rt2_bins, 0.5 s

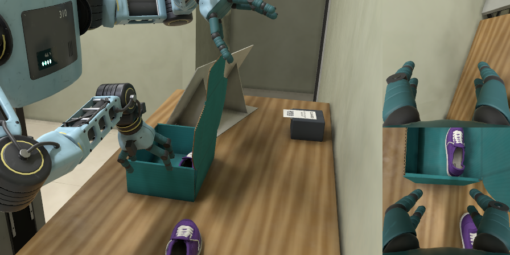R 325 38 138, 15 44 -89, 98 5 19, 85, tips 19 -51 131, 19 51 131, -19 51 131, -19 -51 131. L 545 85 458, 77 -33 -55, -64 -31 -71, 112, tips 19 66 131, 19 -66 131, -19 -66 131, -19 66 131. Base. Camera 671 -837 636, -24 88 -40, 96 27 1

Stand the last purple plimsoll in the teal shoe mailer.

0 167 43 124 129 150 135 61 128 128 128 128 128 128 128 128 128 128 128 128 128 128 128 128 128 128 0 128 128 128 128 128 128 128 128 128 128 128 128 128 128 128
